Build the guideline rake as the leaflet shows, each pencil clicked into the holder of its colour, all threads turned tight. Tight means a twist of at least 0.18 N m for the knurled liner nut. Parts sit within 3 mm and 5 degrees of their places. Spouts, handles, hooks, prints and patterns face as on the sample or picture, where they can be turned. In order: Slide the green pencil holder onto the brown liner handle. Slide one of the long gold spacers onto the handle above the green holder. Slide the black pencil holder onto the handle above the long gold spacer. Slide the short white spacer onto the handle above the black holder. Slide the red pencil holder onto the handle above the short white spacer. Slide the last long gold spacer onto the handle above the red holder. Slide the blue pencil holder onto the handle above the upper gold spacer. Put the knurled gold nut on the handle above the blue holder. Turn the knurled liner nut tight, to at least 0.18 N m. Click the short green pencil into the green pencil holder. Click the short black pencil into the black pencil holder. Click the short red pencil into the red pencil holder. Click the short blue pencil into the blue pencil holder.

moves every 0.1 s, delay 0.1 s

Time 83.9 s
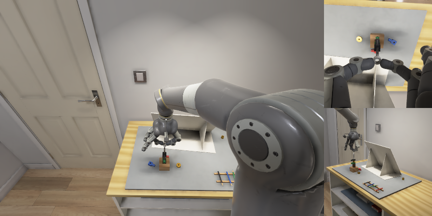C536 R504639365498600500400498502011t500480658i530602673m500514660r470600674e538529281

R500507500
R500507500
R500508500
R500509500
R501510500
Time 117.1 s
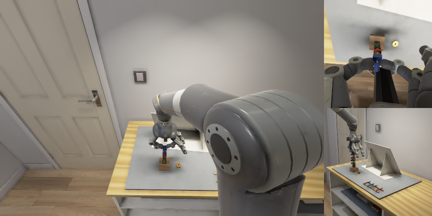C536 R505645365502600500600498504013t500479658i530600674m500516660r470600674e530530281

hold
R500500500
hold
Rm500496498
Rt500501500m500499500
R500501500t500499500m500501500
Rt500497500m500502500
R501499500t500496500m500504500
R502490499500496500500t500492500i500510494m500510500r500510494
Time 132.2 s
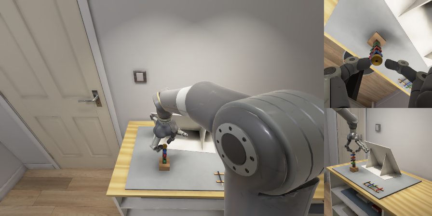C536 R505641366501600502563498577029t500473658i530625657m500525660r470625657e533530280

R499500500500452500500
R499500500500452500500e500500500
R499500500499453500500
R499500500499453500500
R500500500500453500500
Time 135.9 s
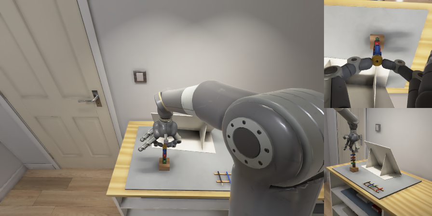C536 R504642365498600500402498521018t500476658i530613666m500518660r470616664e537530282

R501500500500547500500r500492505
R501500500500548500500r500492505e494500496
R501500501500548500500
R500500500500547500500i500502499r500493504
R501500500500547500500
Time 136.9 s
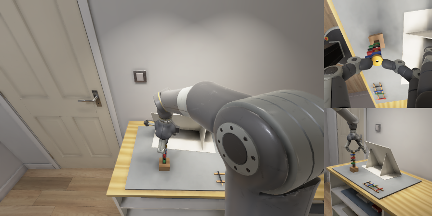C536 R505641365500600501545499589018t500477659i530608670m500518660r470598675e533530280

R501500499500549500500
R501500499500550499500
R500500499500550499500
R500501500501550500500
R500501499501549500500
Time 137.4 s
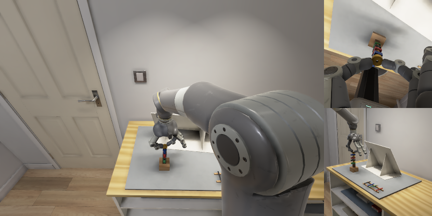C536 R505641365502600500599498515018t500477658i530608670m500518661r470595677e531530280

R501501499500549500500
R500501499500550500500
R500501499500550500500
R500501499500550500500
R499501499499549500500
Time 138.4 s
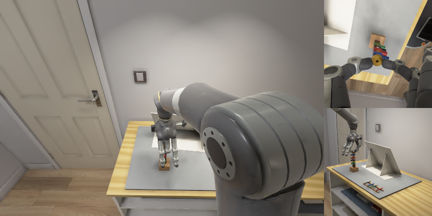C536 R505641364500600498515499401018t500477658i530608670m500518661r470595677e528530279

hold
R500500500500498500500t500509496m500487493
R500499500500496500500t500502499m500497499
R500499500500485500500t500499500m500501500
R501499500500472500500t500497500m500503500
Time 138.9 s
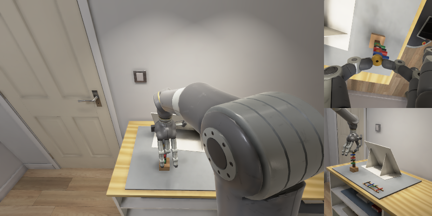C536 R505641364500600499521499402018t500477659i530608670m500518661r470595677e529530279

R501499501500461500500t500496500m500504500
R501500501500454500500t500494500i500502499m500507500r500504498
R501500501500451500500t500498500i500509494m500505500r500516491
R501500501500450500500i500511491r500522486
R500500500500450500500i500510492r500521486
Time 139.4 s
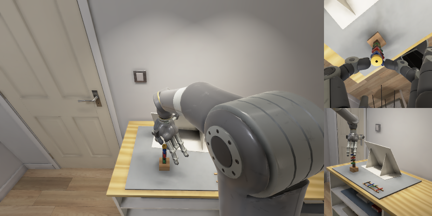C536 R505641365501600499585499448029t500472658i530612667m500525661r470604672e531530280

R500500500500451500500i500509492m500500499r500514490
R501500501500451500500i500506495r500508494
R500500501500450500500t500501500i500504496r500505496
R500500501500450500500
R500500501500451500500r500502498
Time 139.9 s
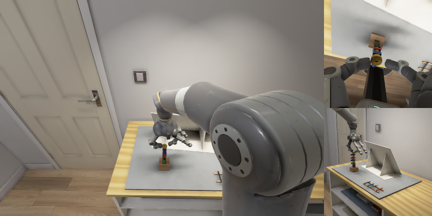C536 R505641365502600501592498540028t500473658i530623658m500525660r470623658e533530280

R500500501500451500500i500501499
R499500500500451500500
R499500500500452500500
R499500500500453500500
R500500500500453500500
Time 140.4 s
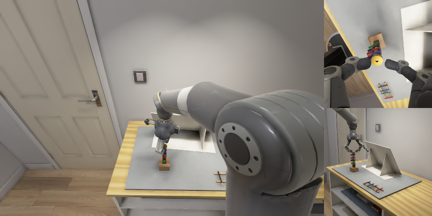C536 R505641366500600502523498597028t500473658i530624657m500525660r470624657e534529280

R500500500500452500500
R499500500500452500500
R499500500500453500500
R499500499500453500500e499500501
R500500499500453500500
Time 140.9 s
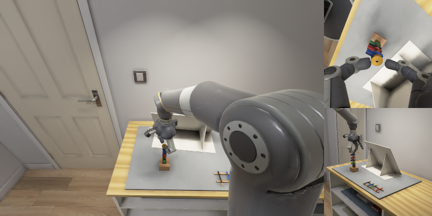C536 R504641365499600502437498577028t500473658i530624657m500525660r470624657e536529281

R500500499500453500500
R501500499500453500500
R500500499500452500500
R500500499500452499500
R500500500500453499500
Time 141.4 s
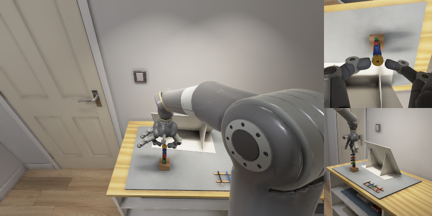C536 R504641365498600500400498497028t500473658i530624657m500525660r470624657e537530282

R500500499500453500500
R501500499500452500500
R501499499500452500500
R500500500499451500500
R500500500500457500500
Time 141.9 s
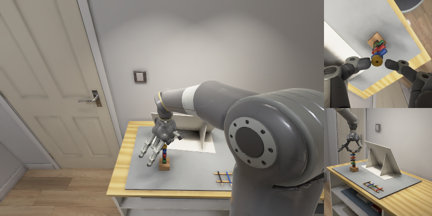C536 R504641364499600499442498419028t500473658i530624657m500525660r470624657e539530283

R501500500500467500500
R501499499500480500500
hold
hold
R500501500t500502499m500499500
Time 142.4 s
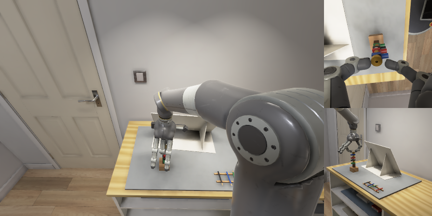C536 R504641364500600498481498402028t500473658i530624657m500525660r470624657e539530283

R500501500500504500500t500505499m500495500
R500501500500515500500
R500500500500528500500t500504500m500495500
R499500500500539500500t500503500m500495500
R499500501500546500500t500503500m500495500
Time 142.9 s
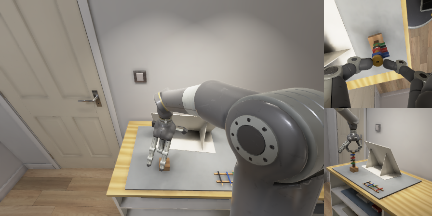C536 R504642364499600498452498412019t500477658i530624657m500520660r470624657e539530283

R499500501500549500500t500500499m500498499
R500500501500548500500t500504496i500497503m500491495r500495504
R500500500500547500500t500509494i500495505m500485491r500493506
R500500500500548500500t500511494i500492506m500483490r500492506
R500500501500548500500t500513494i500492506m500481490r500492506
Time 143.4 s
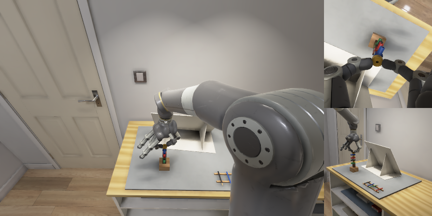C536 R504642365498600500401498484018t500477658i530621660m500518660r470619661e537530282

R500500501500547500500i500492506r500492506
R501500501500547500500i500492505r500492505
R501500500500548500500i500492505r500492505
R501500500500548500500i500492505r500492505
R501500501500547500500i500492505r500492505
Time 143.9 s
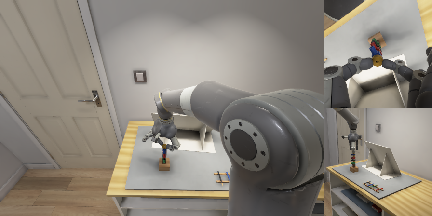C536 R504642365499600501428499569017t500478658i530608669m500518660r470607669e536530281

R501501501500547500500i500492504r500492504
R501501500500548500500i500492504r500491504
R501501500500548500500i500493504r500493503
R501501500500547500500
R501501500500547500500
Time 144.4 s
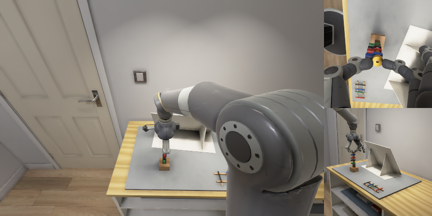C536 R505642366500600501510499599017t500478658i530597675m500518660r470596675e534530281

R501501499500548500500
R501501499500549500500
R501501499500549500500e493500498
R501501499500549500500
R500501499500550499500
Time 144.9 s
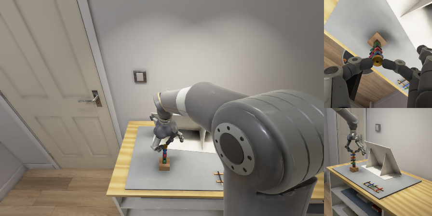C536 R505642365501600501586499551017t500478658i530595676m500518660r470595676e531530280

R501501499500550499500
R500501499500549500500
R500501499500550500500
R500501499500550500500
R499501499500550499500
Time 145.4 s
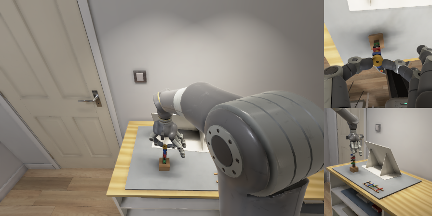C536 R505642365501600499591499459017t500478658i530595676m500518660r470595676e530530280

R499501499500549499500
R499501499500549500500
R499501499500543500500
R500501499500534500500
R500501500500520500500
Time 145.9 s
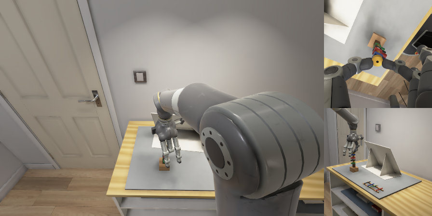C536 R504642364501600499527498404017t500478658i530595676m500518660r470595676e528530279

R500501500500507500500
hold
hold
R500500499t500508496m500487493
R500499499500495500500t500502499m500497499
R500499500500484500500t500499500m500501500
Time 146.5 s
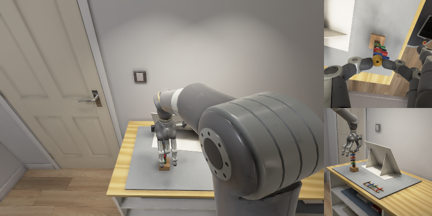C536 R505642364500600499516499401017t500478658i530595676m500518660r470595676e528530279

R500499500500472500500t500497500m500503500
R501500501500461500500t500496500m500504500
R501500501500454500500t500495500i500504498m500506500r500504498
R501500501500451500500t500497500i500516491r500516491
R500499501500450500500i500520488r500520489
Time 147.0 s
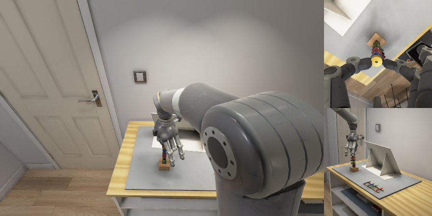C536 R505642364501600499574498432026t500474658i530597675m500523661r470597675e530530280

R500500500500450500500i500516490r500516490
R500500501500450500500i500514489r500515490
R501500501500451500500i500510492
R500500501500451500500i500508494r500507494
R500500501500450500500t500501500r500503497
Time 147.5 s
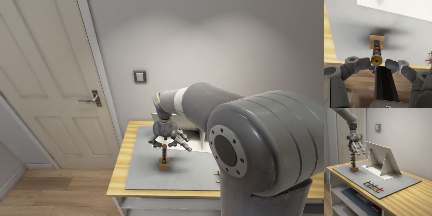C536 R505642365502600501598498521029t500472658i530622659m500525661r470623659e532530280

R500500501500450500500r500502498
R500500500500451500500r500503497
R499500500500452500500
R499500500500452500500r500505496
R499500500500452500500r500503497
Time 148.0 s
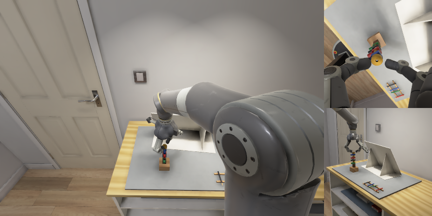C536 R505642365500600502540498592028t500473658i530625657m500525661r470620661e534529280

R500500500500453500500r500504496
R500500500500453500500
R499500500500452500500r500501499
R499500500500452500500
R500500500500453500500
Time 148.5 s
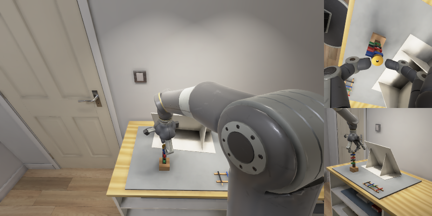C536 R504642365499600502451498587028t500473658i530625657m500525661r470625657e536529281

R500500499500453499500
R499500499500453499500
R500500499500453500500
R500500499499453500500
R500499499499452500500
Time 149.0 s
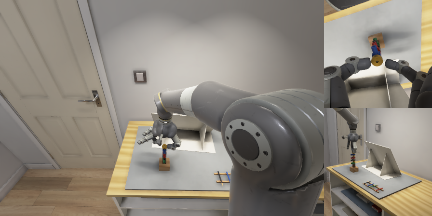C536 R504642365498600500401498515028t500473658i530625657m500525661r470625657e537530282

R500500499500452500500
R501500499500452500500e499500500
R501500499500451500500
R500500500500450500500
R501500500500451500500
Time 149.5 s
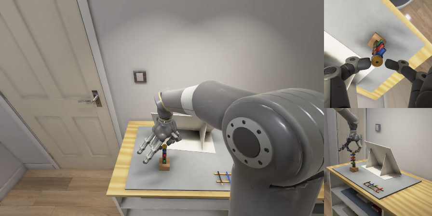C536 R504642364499600499429498430028t500473658i530625657m500525661r470625657e538530283

R501499500500458500500
R500499500500468500500
R500500500500482500500
R500500500500494500500
hold
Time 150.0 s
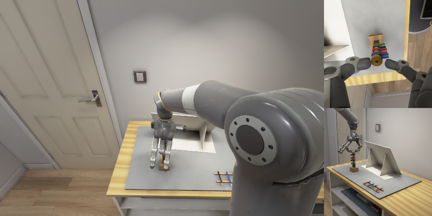C536 R504642364500600498481498402028t500473658i530625657m500525661r470625657e539530283

hold
R501501500500501500500t500502500m500497500
R501501500500504500500t500505500m500494500
R500501500500515500500
R499500500500528500500t500504500m500494500
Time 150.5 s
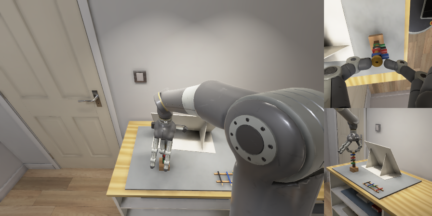C536 R504642364500600498471498404020t500477658i530625657m500520661r470625657e539530283

R499500500500539500500t500503500m500494500
R499500500500546500500t500500499m500496498
R500501500500548500500t500501498i500498502m500495497r500496503
R500501501500548500500t500504497i500497503m500493496r500494505
R500500501500548500500i500496503m500494498
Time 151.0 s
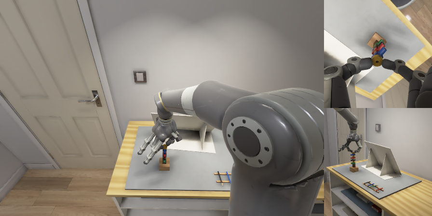C536 R504642365499600499409498458018t500476658i530623658m500518660r470621659e537530283

R500500501500548500500i500497503r500496503
R500500500500547500500t500505498i500497502r500495504
R500500500500547500500i500495504m500493497r500495504
R500501501500548500500t500506497i500495504m500492496r500496504
R501501501500548500500t500507497i500494504m500491496r500496503
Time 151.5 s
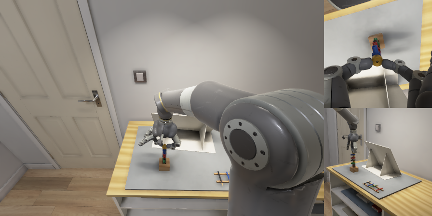C536 R504642365498600501412498547018t500477658i530617664m500518660r470615665e536530282

R501501500500547500500
R501501500500547500500i500496503m500489495r500499501
R501501500500548500500t500508496i500495503r500497502
R501501500500548500500i500495503m500488494
R501501500500547500500t500509496i500495503m500487494r500499500
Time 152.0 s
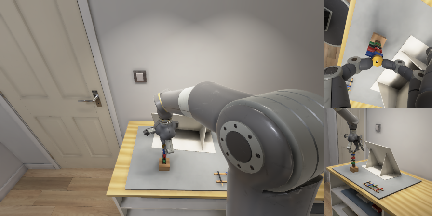C536 R504642365500600502483498599018t500477658i530608669m500518660r470610669e534530281

R501501500500547500500t500509495i500497502m500486493r500498501
R501501500500547500500t500510495i500497502r500496502
R501501500500548500500i500496502m500485493r500494503
R501501499500549500500i500496502m500484492r500494503
R501501499500549500500t500511494i500496502m500483491r500495503
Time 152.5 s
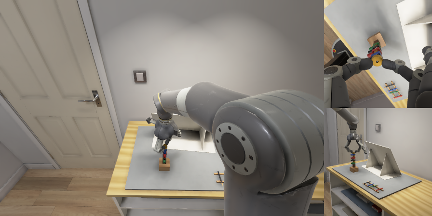C536 R505642365501600501568498573018t500477658i530603672m500518661r470604671e533530280

R500501499500549500500
R500501499500549500500t500512493i500497502m500482490r500496502
R500501499500550500500i500496502m500481490r500496502
R501501499500550500500
R500501499500550500500t500513493i500496502m500480489r500496502
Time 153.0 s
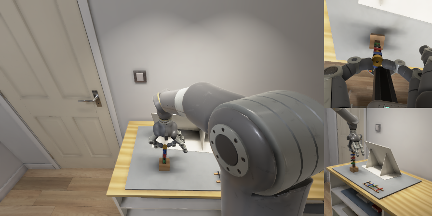C536 R505642365501600500599499487018t500477658i530598674m500518660r470599674e531530280

R500501499500550500500e492501499
R500501499500549500500
R499501499500549499500
R499501499499550500500
R499501499500543500500
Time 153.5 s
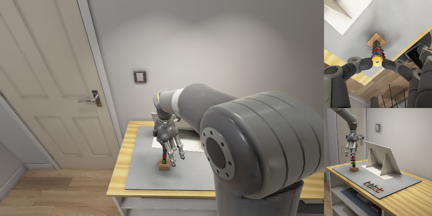C536 R505642364501600499547498412018t500477658i530596676m500518661r470596676e528530280

R500501500500533500500i500499500r500498501
R500501500500520500500
R500501500
R500501499499501500500
hold
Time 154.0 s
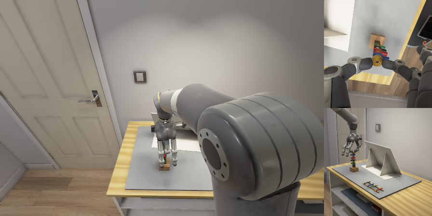C536 R505642364500600498515498401018t500477658i530595676m500518661r470594676e527530279

R500501500
Rt500512494m500482491
R500500500500499500500t500505497m500491496
R500500500500497500500t500499500m500500501
R500500500500488500500t500498500m500502500
R500500500500476500500t500497500m500504500
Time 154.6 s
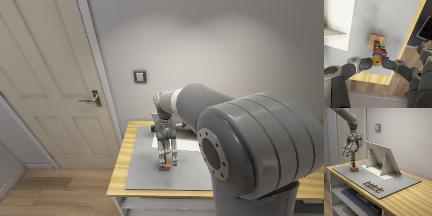C536 R504642364500600498523498403018t500476658i530595676m500518661r470594676e527530280

R501500500500464500500t500495500m500505500
R501499500500455500500i500511494m500506500r500511494
R501499501500452500500t500498500i500520489m500504500r500517491
R501500501500451500500i500520488r500517490
R501500501500450500500t500501500i500514490m500500499r500516489
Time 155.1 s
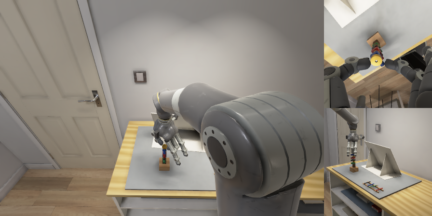C536 R505642365502600499587498451029t500472658i530612667m500525661r470609669e529530280

R500500501500450500500i500511491r500514489
R500500501500450500500i500508494
R500500501500451500500i500506496r500507495
R500499501500451501500i500503498
R500500500500450501500
